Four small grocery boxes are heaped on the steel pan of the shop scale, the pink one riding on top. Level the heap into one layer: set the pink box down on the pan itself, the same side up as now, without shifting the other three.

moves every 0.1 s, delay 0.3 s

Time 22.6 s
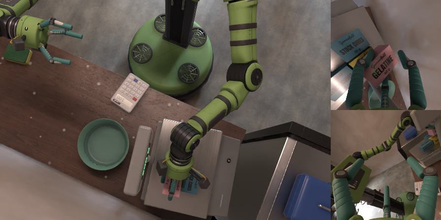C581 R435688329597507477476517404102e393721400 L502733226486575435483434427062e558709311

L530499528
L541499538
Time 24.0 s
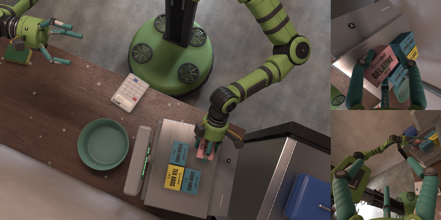C581 R435688329597507477476517404102e393721400 L532749254485575435484434427062e597712332

hold
hold
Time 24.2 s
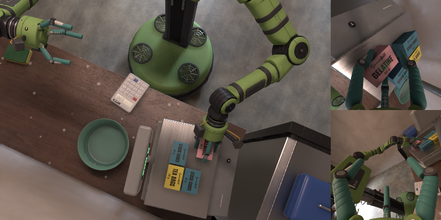C581 R435687329597507477476517404102e393721400 L532751254486575436484434427062e596714333

hold
L500501500500500500514
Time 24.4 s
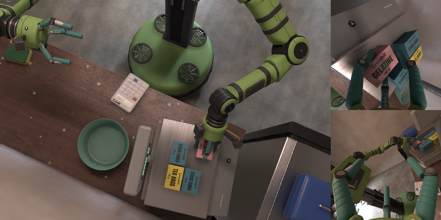C581 R435687329597507477476517404102e393721400 L532752255485575435484434427062e596714333

hold
hold
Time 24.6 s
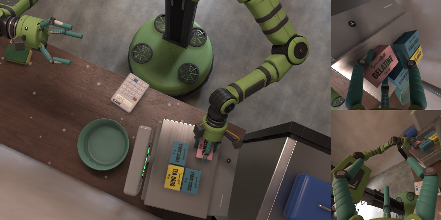C581 R435687329597507477476517404102e393721400 L532752255486575435484434427062e596714333

L500500500
L501496502
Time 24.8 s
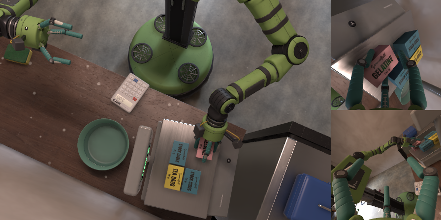C581 R435687329597507477476517404102e393721400 L532752255486575435484434427066e596714333

L501489504
L503477509
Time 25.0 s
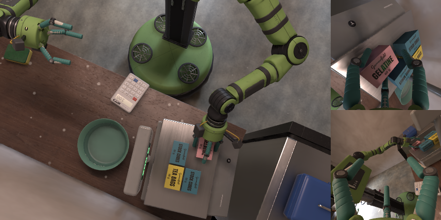C581 R435688329597507477476517404102e393721400 L532752254486575435484434427076e596714333

L503466515
L505456522501500500526
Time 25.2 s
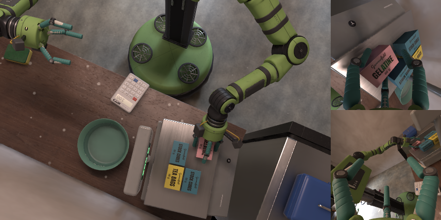C581 R435688329597507477476517404102e393721400 L532751255486575435484434427076e597714333

L506450528
L508448532502500500500
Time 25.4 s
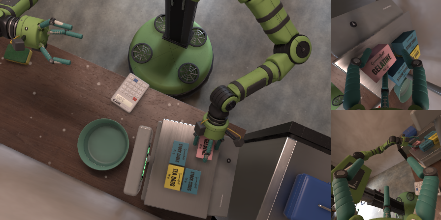C581 R435688329597507477476517404102e393721400 L533746257486575435484434427076e598711333

L508449535503500499500e516466501
L507456532504500499500
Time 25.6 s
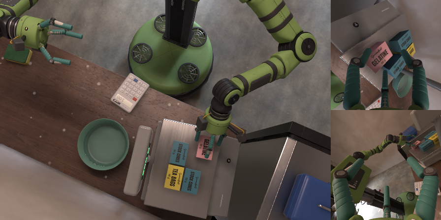C581 R435688329597507477476517404102e393721400 L533740260485575436484434427079e600709333

L506466527504500499500
L504478518503500499500
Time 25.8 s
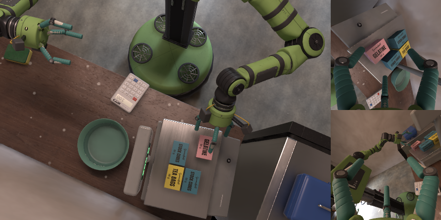C581 R435688329597507477476517404102e393721400 L535731266485576436484435426102e603704334

L502489510
hold
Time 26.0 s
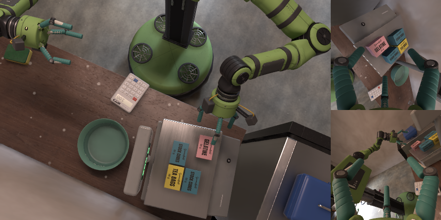C581 R435687329597507477476517404102e393721400 L536723272486577438483436425102e605698334

hold
hold
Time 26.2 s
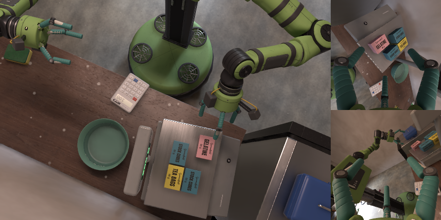C581 R435687329597507477476517404102e393721400 L537719275486578439483437424102e607695334

hold
hold
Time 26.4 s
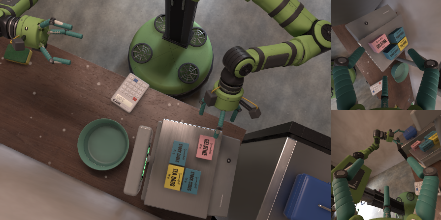C581 R435688329597507477476517404102e393721400 L537719275487578439483438424102e607695334

hold
hold
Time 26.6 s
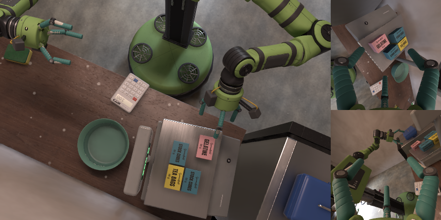C581 R435688329597507477476517404102e393721400 L537719275487578439483438424102e607695334

hold
hold
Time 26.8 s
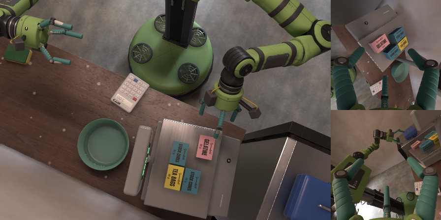C581 R435687329597507477476517404102e393721400 L537719275487578439483438424102e607695334

hold
hold
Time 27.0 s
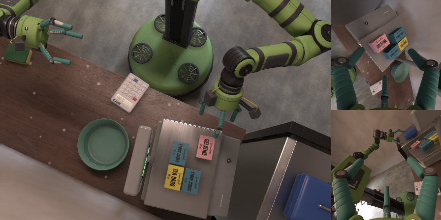C581 R435688329597507477476517404102e393721400 L537719275487578439483438424102e607695334

done
